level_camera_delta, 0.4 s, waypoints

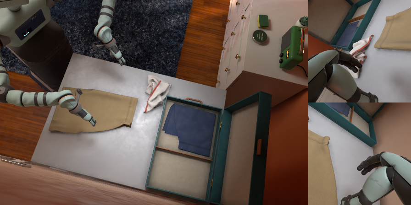R -264 1331 340, 1 100 0, 77 -1 -64, 60, tips 12 3 105, 18 75 105, 3 76 105. L -127 1319 694, 1 100 1, -77 0 64, 60, tips 12 -3 105, 18 -75 105, 3 -75 105. Base. Camera 1495, 6 95 31, 100 -7 0

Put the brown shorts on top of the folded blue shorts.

R509501503499500501499t500501500i500500500m500500500 L509504503500500501499t500500500i500500500m500500500 B500499502
